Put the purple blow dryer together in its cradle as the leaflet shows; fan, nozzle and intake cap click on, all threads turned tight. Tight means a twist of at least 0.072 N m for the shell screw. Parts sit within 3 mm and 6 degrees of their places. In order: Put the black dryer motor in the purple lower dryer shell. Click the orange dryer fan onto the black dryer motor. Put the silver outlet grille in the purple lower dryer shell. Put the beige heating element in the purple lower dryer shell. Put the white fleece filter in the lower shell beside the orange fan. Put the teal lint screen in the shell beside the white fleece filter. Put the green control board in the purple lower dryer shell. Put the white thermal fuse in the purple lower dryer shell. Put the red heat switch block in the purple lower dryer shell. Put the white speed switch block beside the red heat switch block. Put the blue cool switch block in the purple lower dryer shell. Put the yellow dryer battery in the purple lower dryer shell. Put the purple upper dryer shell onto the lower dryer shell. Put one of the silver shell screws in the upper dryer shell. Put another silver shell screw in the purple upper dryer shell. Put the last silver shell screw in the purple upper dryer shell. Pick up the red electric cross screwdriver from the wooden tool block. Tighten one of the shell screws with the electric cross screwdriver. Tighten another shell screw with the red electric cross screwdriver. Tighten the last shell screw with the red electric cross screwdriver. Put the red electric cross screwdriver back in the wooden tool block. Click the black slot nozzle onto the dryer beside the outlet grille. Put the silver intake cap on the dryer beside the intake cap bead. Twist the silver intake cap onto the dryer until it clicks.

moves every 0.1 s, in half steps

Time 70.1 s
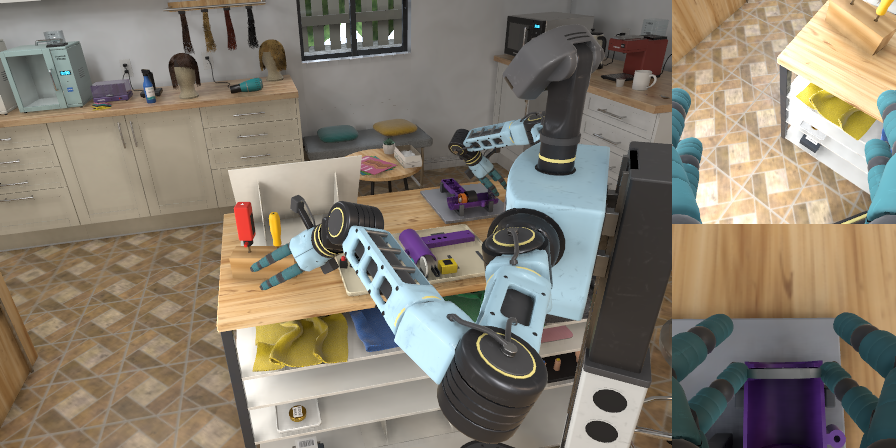C527 R628673646561578511518500402062t519461631i519539631m481533631r481467631e638604582 L472616447444561557571500570112t519566631i519434631m481434631r481566631e537597348

R501510498
R501510498
R501510498
R501508498
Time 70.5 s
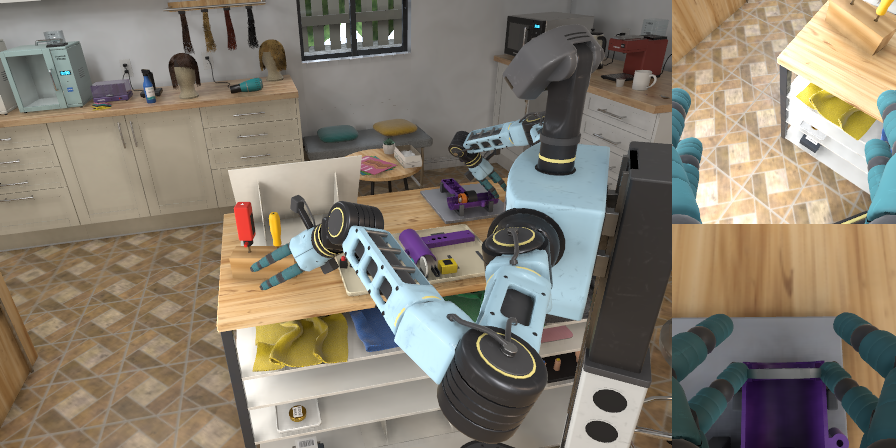C527 R629675646561578511518500402062t519461631i519539631m481533631r481467631e637604582 L472616447444561557571500570112t519566631i519434631m481434631r481566631e537597348

hold
R501502498
hold
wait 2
Rm500512500r500491500
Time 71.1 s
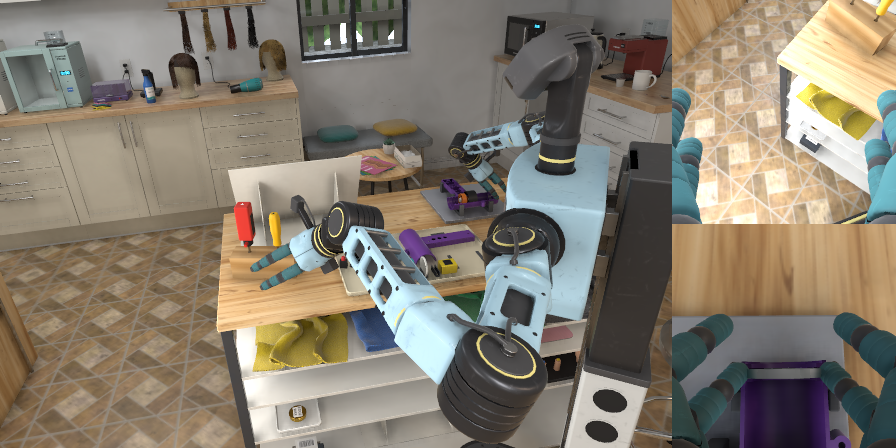C527 R629675647561578511518500402062t519461631i519539631m481533631r481467631e636605583 L472616447444561557571500570112t519566631i519434631m481434631r481566631e537597348

Rm500517499r500485499
Rm500518499r500482499
Rm500507499r500492499
Rm500497500r500502500
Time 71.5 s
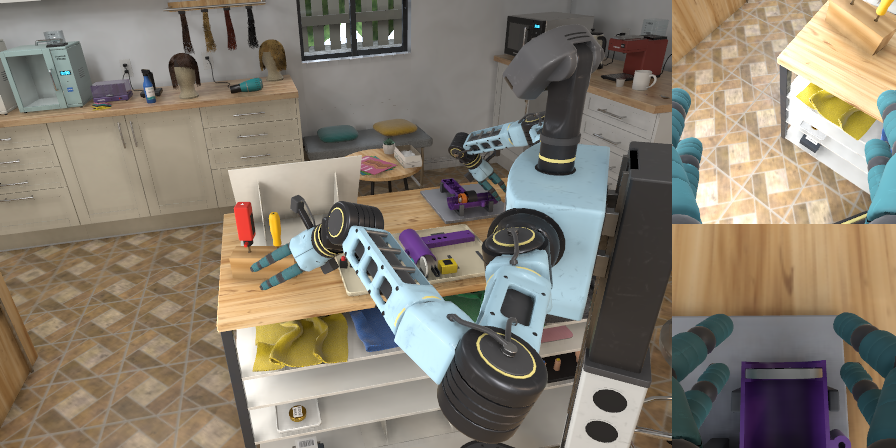C527 R629675647561578511518500402062t519461631i519539631m481548631r481452631e636605583 L472616447444561557571500570112t519566631i519434631m481434631r481566631e537597348

Rm500492501r500507501
hold
Rr500504500
Rm500498500
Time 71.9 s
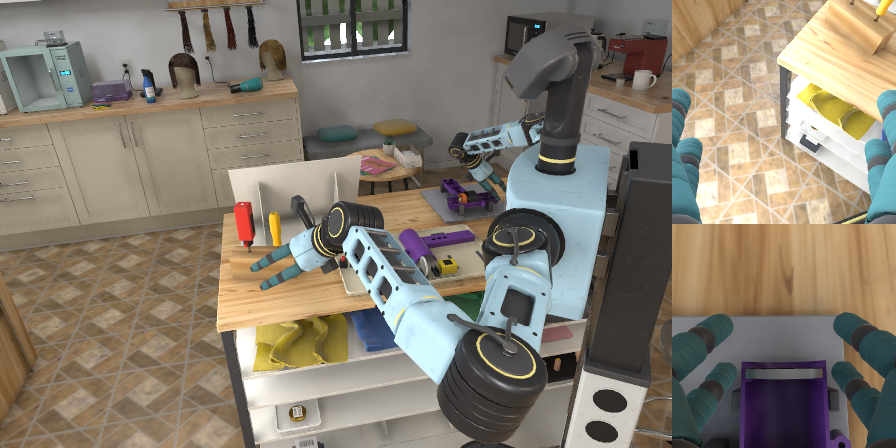C527 R629675647561578511518500402062t519461631i519539631m481541631r481459631e636605583 L472616447444561557571500570112t519566631i519434631m481434631r481566631e537597348

hold
hold
R501474498t500499500i500501500
R495450493499500502500
R472434468499500506500
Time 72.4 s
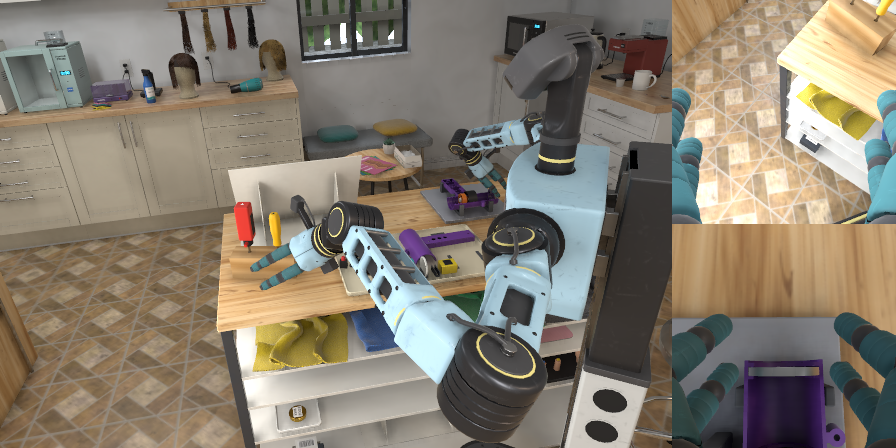C527 R628671646561579511518500402063t519460631i519539631m481540631r481460631e638604582 L472616447444561557571500570112t519566631i519434631m481434631r481566631e537597348

R444432438499500511500
R417440408496500516500
R401450391495500518500
R392460382494502520500
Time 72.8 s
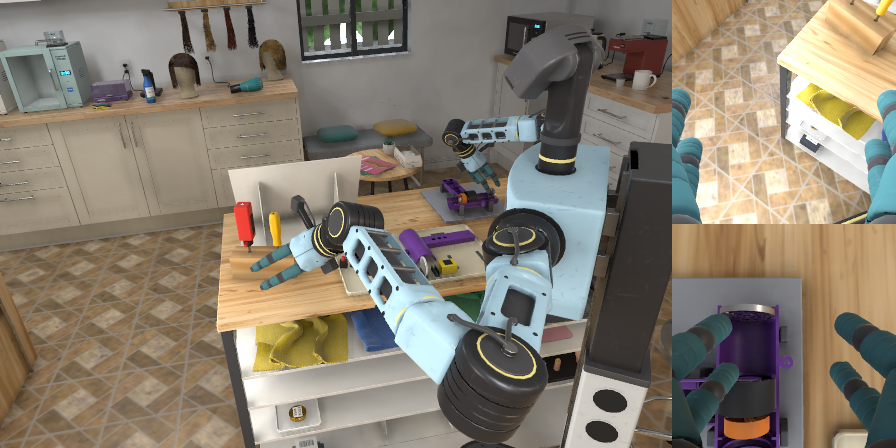C527 R615662632554584510518500402063t519460631i519539631m481540631r481460631e644603580 L472616447444561557571500570112t519566631i519434631m481434631r481566631e537597348

R388470380494502521500
R388478377494502521500
R386486376494500521500
R387492375494500521500
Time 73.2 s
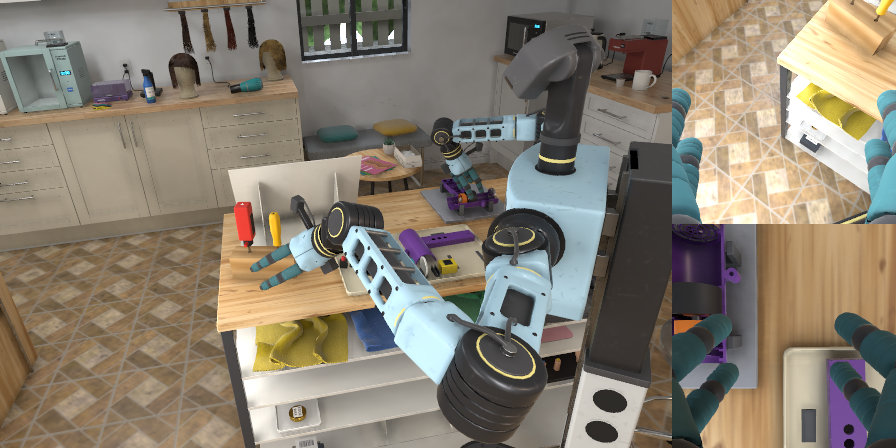C527 R596659613543590509518501402063t519460631i519539631m481540631r481460631e643602580 L472616447444561557571500570112t519566631i519434631m481434631r481566631e537597348

R387496375493500523500
R385496374493502523500
R385498374493502523500e444490516 Le502500501
R385498374493502523500e436486515
